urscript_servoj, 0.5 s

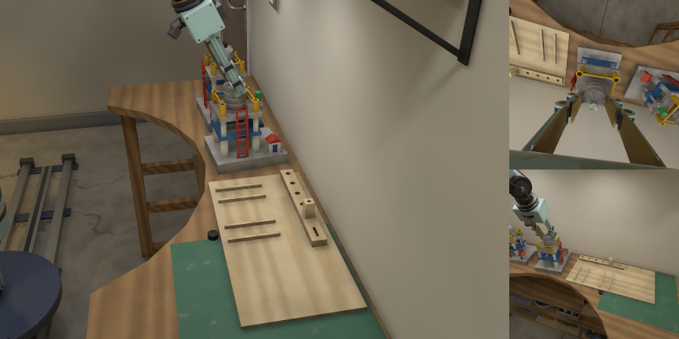R joints 13 26 107 20 26 -37, 852 -143 225, 41 5 -91, -14 99 -1, 57. Torso joints 24. Camera 662 -1455 772, 16 84 -53, 98 -19 -1
servoj([0.2315, 0.4506, 1.8613, 0.3432, 0.4463, -0.6507])
rq_move(172)
set_torso([0.024])

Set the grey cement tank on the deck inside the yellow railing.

servoj([0.2316, 0.4533, 1.8666, 0.3493, 0.4385, -0.6575])
rq_move(187)
